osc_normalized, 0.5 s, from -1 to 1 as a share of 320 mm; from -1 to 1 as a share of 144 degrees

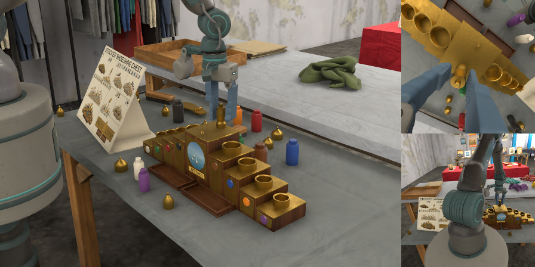R 584 -139 905, 1 0 -100, -49 87 0, 36. Base. Camera 45 -1201 1340, 39 84 -38, 90 -43 -3

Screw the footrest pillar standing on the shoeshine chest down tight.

[-0.022, -0.049, 0.001, 0.002, -0.001, 0.440, 0.21, 0.000, 0.000, 0.000]
